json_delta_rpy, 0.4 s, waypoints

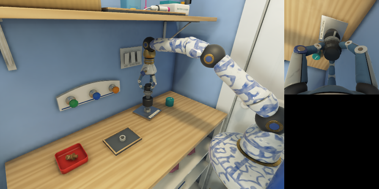R 611 215 185, 0 -1 -100, 100 9 0, 42, tips 0 -28 144, 25 15 145, -25 15 145. Camera -77 687 552, 76 -47 -45, -52 -85 2

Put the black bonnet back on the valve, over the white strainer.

{"arm": {"position": {"x": -1.5, "y": 2.6, "z": -1.4}, "rotation": {"roll": -0.2, "pitch": -0.3, "yaw": -49.9}, "grip": 0.19, "thumb": {"thumb_x": 0.0, "thumb_y": 28.9, "thumb_z": -15.0}, "index": {"index_x": -37.8, "index_y": -23.2, "index_z": -27.0}, "middle": {"middle_x": 37.2, "middle_y": -24.0, "middle_z": -27.0}}}
